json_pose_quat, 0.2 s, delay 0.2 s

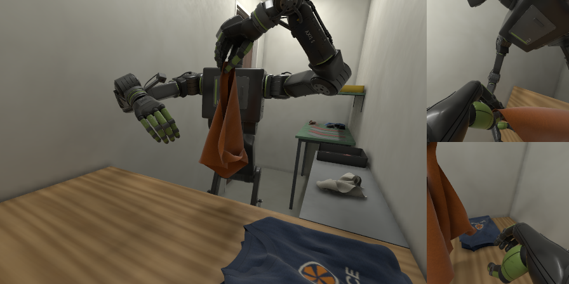R 567 -48 272, -13 54 -83, 76 60 27, 36, tips 15 21 124, 21 72 125, 4 72 125, -13 73 121, -28 75 109. L 463 70 462, 14 -41 -90, 65 73 -24, 0, tips 13 -41 124, 22 -48 125, 5 -50 127, -12 -47 121, -28 -49 110. Base. Camera 1114 243 405, -93 -29 -23, -31 95 4
{"right": {"position": [0.567, -0.048, 0.272], "rotation": [0.174, -0.385, -0.877, -0.230], "gripper": 0.036, "thumb": [0.015, 0.021, 0.124], "index": [0.021, 0.072, 0.125], "middle": [0.004, 0.072, 0.125], "ring": [-0.013, 0.073, 0.121], "little": [-0.028, 0.075, 0.109]}, "left": {"position": [0.463, 0.070, 0.462], "rotation": [0.137, 0.325, 0.919, -0.176], "gripper": 0.000, "thumb": [0.013, -0.041, 0.124], "index": [0.022, -0.048, 0.125], "middle": [0.005, -0.050, 0.127], "ring": [-0.012, -0.047, 0.121], "little": [-0.028, -0.049, 0.110]}, "base": [0.000, 0.000, 0.000]}

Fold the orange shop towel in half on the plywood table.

{"right": {"position": [0.569, -0.038, 0.280], "rotation": [0.132, -0.310, -0.913, -0.231], "middle": [0.004, 0.073, 0.125]}, "left": {"position": [0.461, 0.068, 0.461], "rotation": [0.141, 0.341, 0.912, -0.180], "thumb": [0.020, -0.077, 0.105], "index": [0.018, -0.029, 0.115], "middle": [0.005, -0.037, 0.120]}}
